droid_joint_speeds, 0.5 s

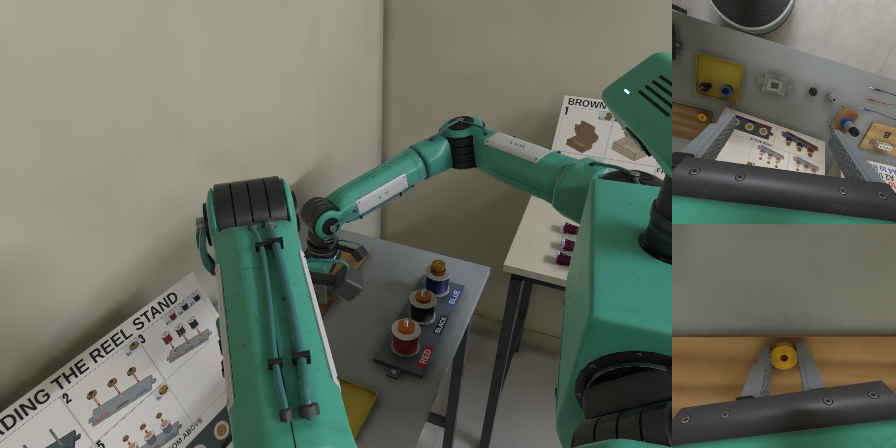R joints 86 40 -100 92 -94 77 -133, 630 -217 826, 0 1 -100, -8 100 1, 28. L joints 136 57 -109 114 120 -99 55, 465 286 1168, 0 0 -100, 0 100 0, 110. Torso joints 586. Base. Camera 228 643 1644, 33 -77 -55, -93 -37 -3

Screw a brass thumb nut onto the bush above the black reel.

[0.22, 0.21, 0.04, 0.45, 0.11, 0.18, 0.22, 0.85, 0.00, 0.00, 0.00, 0.00, 0.00, 0.00, 0.00, 0.00, 0.000, 0.000, 0.000, 0.000]
